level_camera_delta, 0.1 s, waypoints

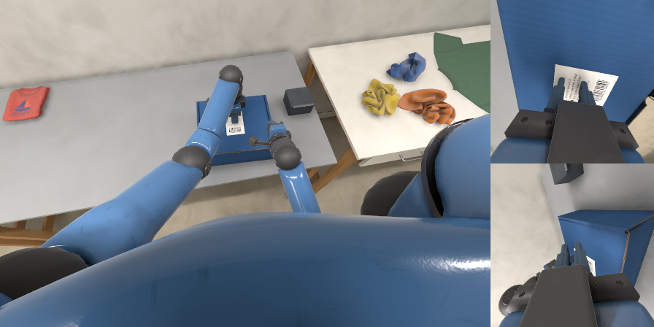R 96 633 432, -11 53 84, 7 85 -53, 13. L -47 700 525, 0 100 5, 13 5 -99, 30. Base. Camera 1630, 0 92 40, 100 0 0

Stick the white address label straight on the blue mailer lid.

R500500501500500500500 L500500498500500500499 B500500500
